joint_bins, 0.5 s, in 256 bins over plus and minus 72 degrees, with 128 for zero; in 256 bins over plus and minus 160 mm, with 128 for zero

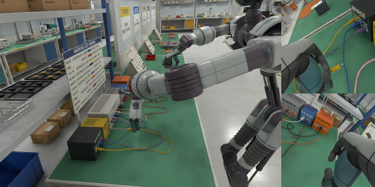R joints 111 103 -105 132 53 -54 51, 489 -497 190, 0 0 -100, 99 -17 0, 10, tips 24 36 133, 26 80 135, 9 54 93. L joints 100 34 -105 94 70 -103 161, 687 207 53, 0 -5 -100, 14 -99 5, 0, tips 24 -47 133, 28 -66 135, 8 -55 82. Torso joints 509. Base. Camera 508 1110 675, 14 -90 -40, -99 -13 -5

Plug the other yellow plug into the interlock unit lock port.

128 128 128 128 128 128 128 23 128 128 128 128 128 128 128 128 128 127 132 133 120 130 137 118 0 128 126 127 129 130 127 128 128 126 128 128 128 128
